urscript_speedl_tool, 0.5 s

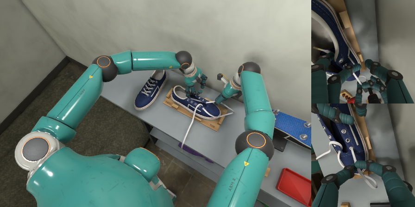R 216 818 384, -27 96 -3, 71 22 67, 14, tips 0 -17 146, 12 -8 134, -12 37 146. L 135 810 454, 39 92 -4, 72 -28 63, 37, tips 0 12 145, 12 -71 148, -12 -12 146. Base. Camera 1693, -9 90 42, 99 10 0

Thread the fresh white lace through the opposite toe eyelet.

speedl(in_tool([0.000, 0.000, 0.000, 0.00, 0.00, 0.00]), a=5) # right
rq_move(228) # right
set_thumb([0.000, 0.000, 0.000]) # right
set_index([0.000, 0.000, 0.000]) # right
set_middle([0.000, 0.000, 0.000]) # right
speedl(in_tool([-0.005, 0.005, -0.016, 0.00, 0.00, 0.00]), a=5) # left
rq_move(181) # left
set_thumb([0.000, 0.000, 0.000]) # left
set_index([0.000, 0.000, 0.000]) # left
set_middle([0.000, 0.000, 0.000]) # left
set_base([0.000, 0.000, 0.000])
